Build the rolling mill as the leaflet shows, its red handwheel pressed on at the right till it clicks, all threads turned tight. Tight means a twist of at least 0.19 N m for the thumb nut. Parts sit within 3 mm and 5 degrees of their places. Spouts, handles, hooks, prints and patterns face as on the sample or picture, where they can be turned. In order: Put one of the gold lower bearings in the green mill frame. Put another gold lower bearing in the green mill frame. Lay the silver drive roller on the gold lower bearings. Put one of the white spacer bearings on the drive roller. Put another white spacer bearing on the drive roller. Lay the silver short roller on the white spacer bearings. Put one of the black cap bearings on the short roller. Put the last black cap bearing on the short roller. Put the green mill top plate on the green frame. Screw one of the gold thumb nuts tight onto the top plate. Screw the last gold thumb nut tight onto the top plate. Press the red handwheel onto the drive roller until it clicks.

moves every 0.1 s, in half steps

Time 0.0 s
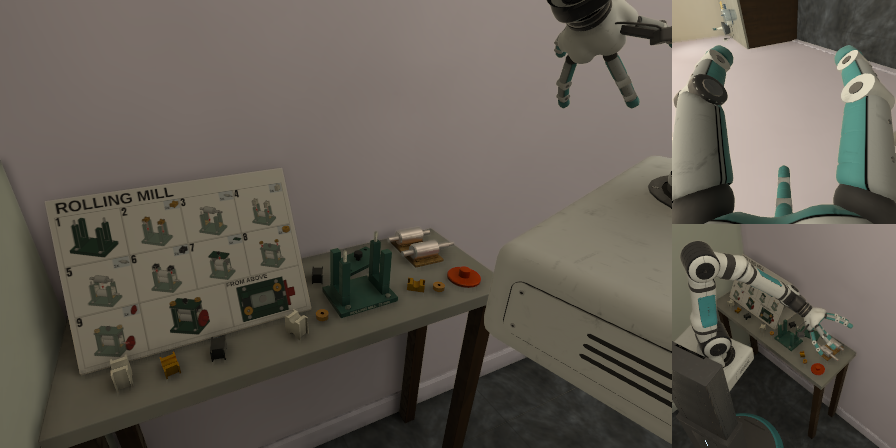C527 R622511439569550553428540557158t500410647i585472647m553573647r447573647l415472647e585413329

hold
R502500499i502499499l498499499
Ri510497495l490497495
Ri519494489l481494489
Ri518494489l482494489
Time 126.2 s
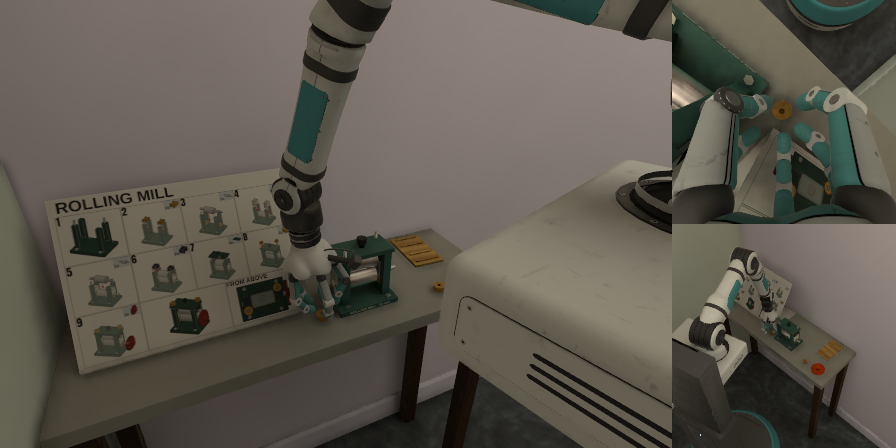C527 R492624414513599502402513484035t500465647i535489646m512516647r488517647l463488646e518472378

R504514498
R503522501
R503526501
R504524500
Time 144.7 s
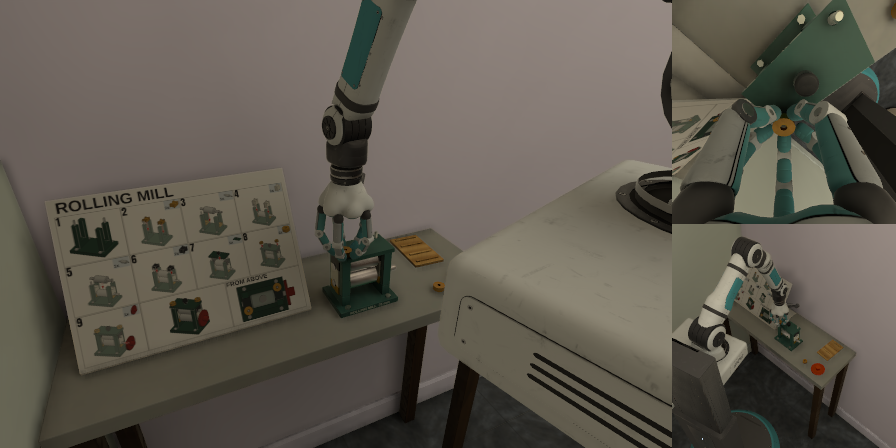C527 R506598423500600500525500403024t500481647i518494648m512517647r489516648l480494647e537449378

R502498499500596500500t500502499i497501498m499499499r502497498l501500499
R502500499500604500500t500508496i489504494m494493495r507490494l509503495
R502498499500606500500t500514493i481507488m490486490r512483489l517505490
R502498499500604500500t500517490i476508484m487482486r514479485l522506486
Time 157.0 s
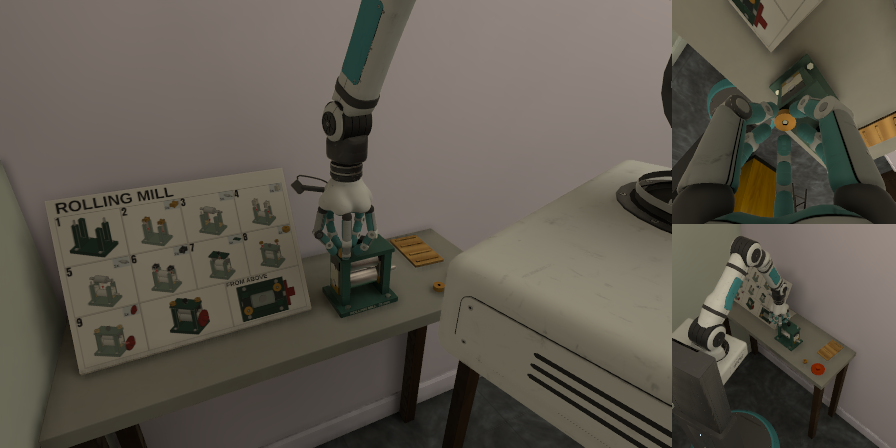C527 R506596423500600500591500542033t500475647i523492647m515520647r486520646l477493647e537447377

R503498501500398500500t500499500
R502498499500398500500
R504498498500396500500
R504498498500396500500
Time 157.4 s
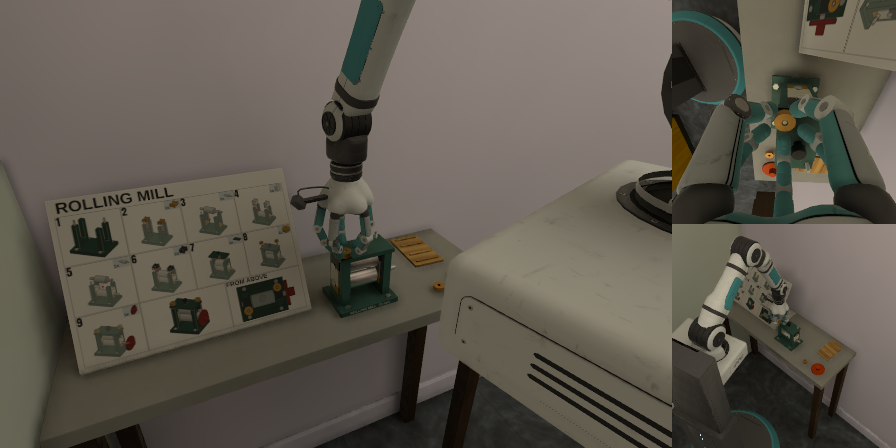C527 R506596423500600500535500594034t500475647i524492647m515520647r485520646l476493647e537447377

R502498499501398502500
R502498499501398502500
R502498499500396500500
R502498499500396500500
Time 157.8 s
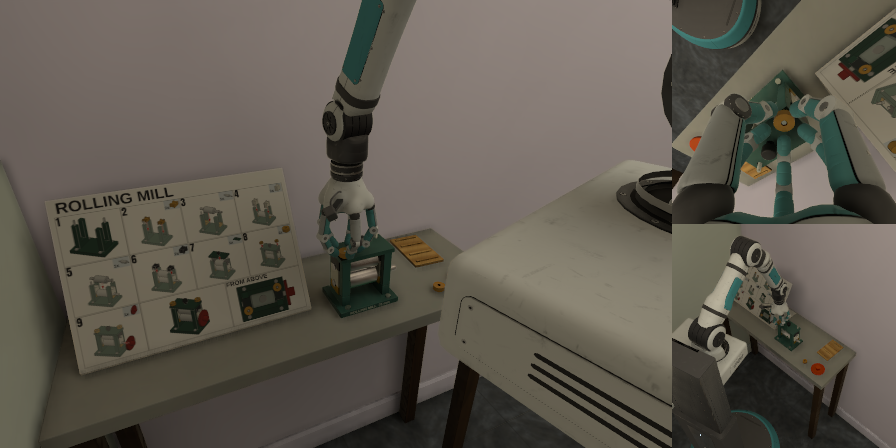C527 R506596423500600500459500591034t500475647i524492647m515520647r485520646l476493647e537447377

R502500499500398500500
R503500501500398500500
R502498499500396500500
R502498499501396502500
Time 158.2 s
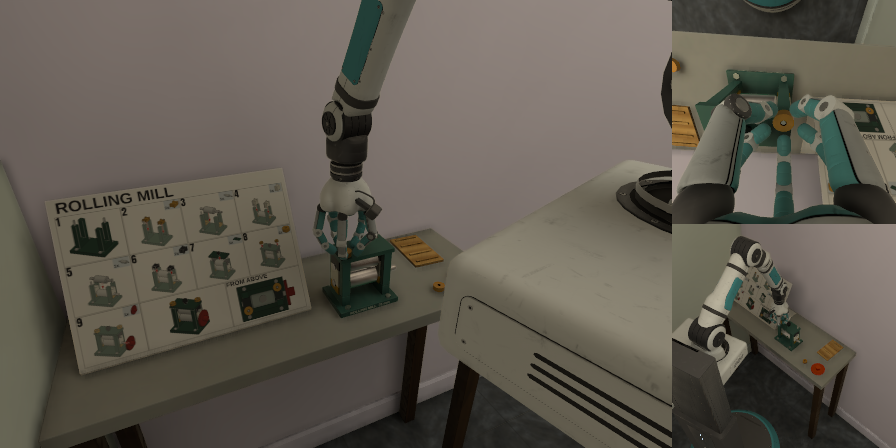C527 R506596423500600499407500536034t500475647i524492647m515520647r485520646l476493647e537448377

R502498499501398502500
R504498498502398499500
R502498499502396499500
R502498499500396500500
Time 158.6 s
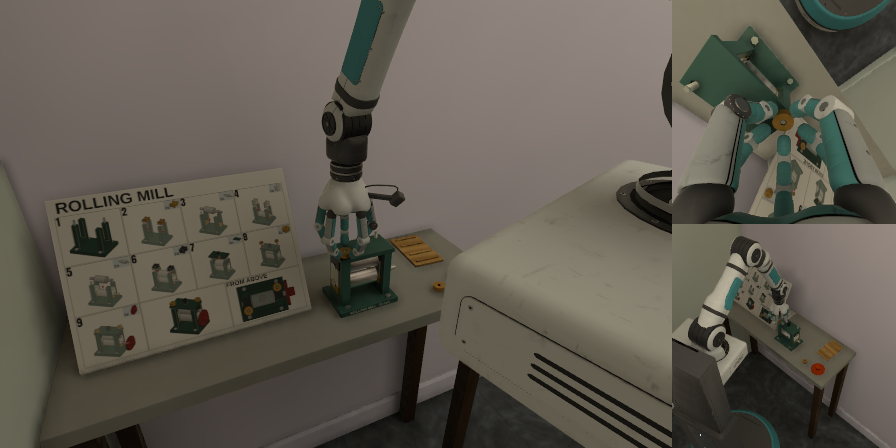C527 R506596423500600500409500460034t500475647i524492647m515520647r485520646l476493647e537447377

R502498499500398500500
R502498499501398502500
R502498499501396502500
R504498498500396500500
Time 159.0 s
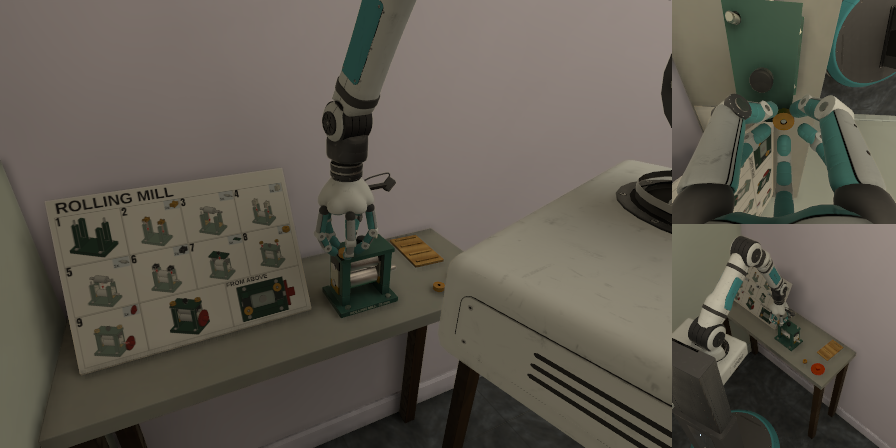C527 R506596423499600500463500407034t500475647i524492647m515520647r485520646l476493647e537447377

R504498498500398500500
R502498499500398500500
R502498499501404502500
R502498499501440502500
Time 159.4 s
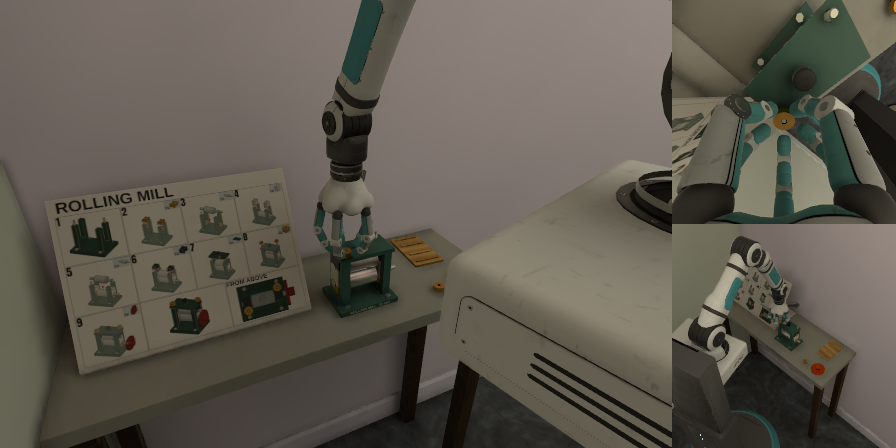C527 R506596423500600499528500404034t500475647i524492647m515520647r485520646l476493647e537447377

hold
R502498499500496500500
hold
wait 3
R504500498
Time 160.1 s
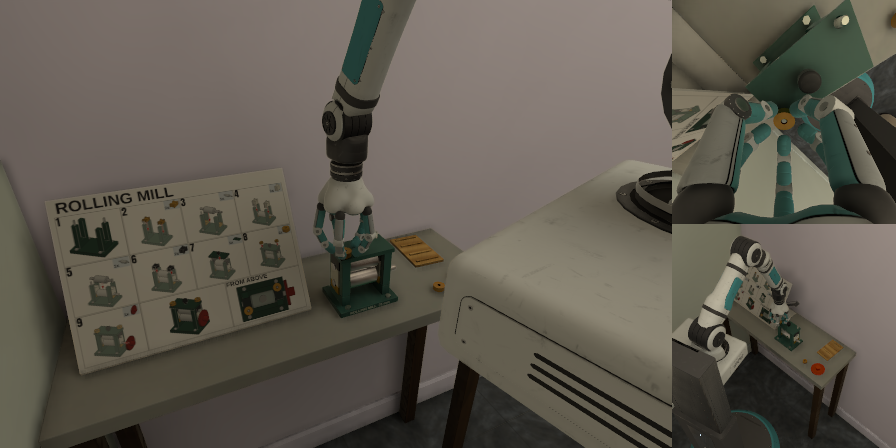C527 R506596423500600499537500407034t500475647i524492647m515520647r485520646l476493647e537447377

R504502498
hold
hold
hold
R501504502500502500500t500504500i497502500m498497500r502497500l504501500
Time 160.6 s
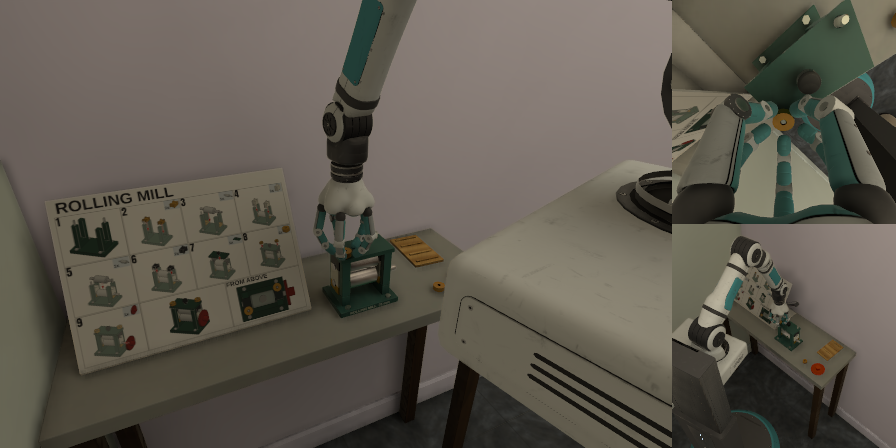C527 R506596423500600499537500407034t500475647i524492647m515520647r485520646l476493647e537448377

R502510504500504500500t500505500i495502500m497496500r503496500l505501500
R503508501500508500500t500505500m497496500l505501500
R503502501500516500500t500505500i495502500m497496500r503496500l505502500
R502500499500548500500t500505500i495502500m497496500r503496500l505502500
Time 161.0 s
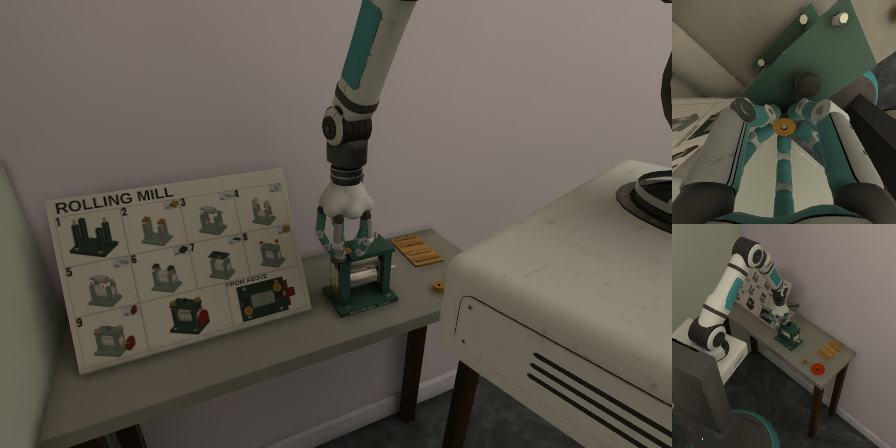C527 R506598423500600499531499405025t500480647i519494647m512517647r488517647l481494647e537449378

R502498499500584500500t500505500i495502500m499500500r500499500l501500500
R502500499500602500500t500503498i495502497m496495497r503495497l506501497
R502500499500606500500t500509495i486505492m491488492r508488492l514504492
R502500499500604500500t500514491i479507486m486481486r513481486l522507486
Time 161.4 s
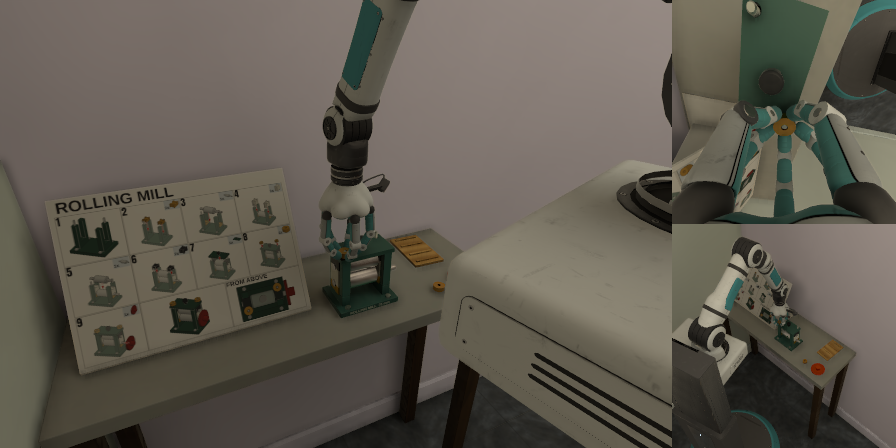C527 R506598423499600500462499408022t500482647i518494647m512516647r489516647l482494647e537449378

R502498499500604500500t500515490i478508485m486481485r513480485l523507485
R502498499500606500500t500515491r512481486l522507486
R502498499500606500500
R500496500500604500500m486482487r511481487l521508487
